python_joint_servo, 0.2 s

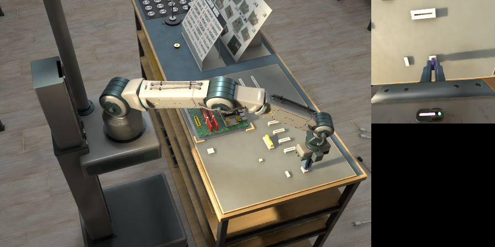R joints 36 68 16 47 -16 67 -112, 668 -349 49, 0 0 -100, 100 -2 0, 7. Torso joints 541. Base. Camera -25 -1017 1257, 20 63 -75, 95 -32 -1
arm.servo_j([0.624, 1.193, 0.276, 0.814, -0.283, 1.161, -1.956])
arm.gripper.move(0.007)
torso.move(0.541)
base.move(0.000, 0.000, 0.000)

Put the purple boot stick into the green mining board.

arm.servo_j([0.625, 1.148, 0.280, 0.835, -0.279, 1.184, -1.953])
arm.gripper.move(0.000)
